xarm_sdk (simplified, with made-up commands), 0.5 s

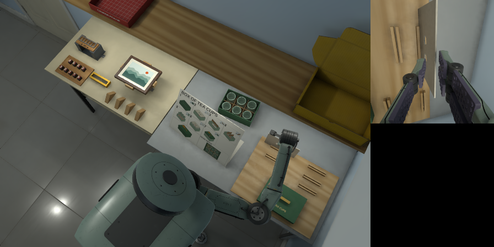R 740 -228 176, 29 5 -96, 95 12 29, 20. Base. Camera 58 -269 1763, 25 30 -92, 65 -76 -7
arm.set_servo_cartesian([739.6, -227.5, 175.6, 162.9, -0.4, 97.5])
arm.set_gripper_position(142)
base.move(0.0, 0.0, 0.0)

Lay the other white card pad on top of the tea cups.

arm.set_servo_cartesian([755.8, -225.5, 153.3, 178.7, 0.0, 97.4])
arm.set_gripper_position(113)
base.move(0.0, -0.1, 0.0)
